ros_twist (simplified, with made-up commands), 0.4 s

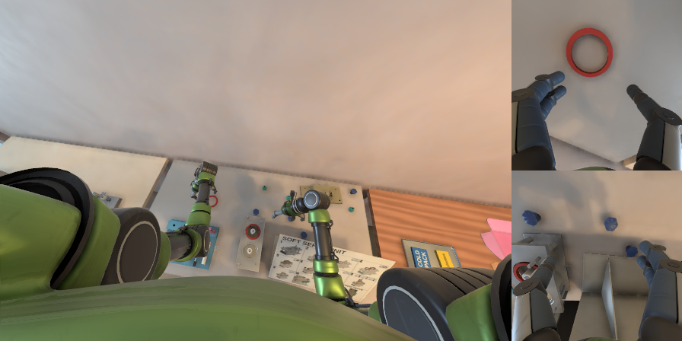R 349 -105 148, 0 -1 -100, 13 -99 1, 119, tips 0 -69 146, 12 68 147, -12 67 147. L 432 366 42, 0 0 -100, -59 81 0, 90, tips 0 54 145, 12 -53 147, -12 -53 147. Base. Camera 99 11 972, 50 8 -86, 16 -99 0

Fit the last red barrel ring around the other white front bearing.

right_twist: {linear: {x: 0.000, y: 0.000, z: 0.000}, angular: {x: 0.00, y: 0.00, z: 0.00}}
right_gripper: {position: 0.119}
right_thumb: {thumb_x: 0.000, thumb_y: 0.000, thumb_z: 0.000}
right_index: {index_x: 0.000, index_y: 0.000, index_z: 0.000}
right_middle: {middle_x: 0.000, middle_y: 0.000, middle_z: 0.000}
left_twist: {linear: {x: -0.035, y: -0.053, z: -0.002}, angular: {x: 0.00, y: 0.00, z: -1.22}}
left_gripper: {position: 0.090}
left_thumb: {thumb_x: 0.000, thumb_y: 0.000, thumb_z: 0.000}
left_index: {index_x: 0.000, index_y: 0.000, index_z: 0.000}
left_middle: {middle_x: 0.000, middle_y: 0.000, middle_z: 0.000}
cmd_vel: {linear: {x: 0.000, y: 0.000}, angular: {z: 0.000}}
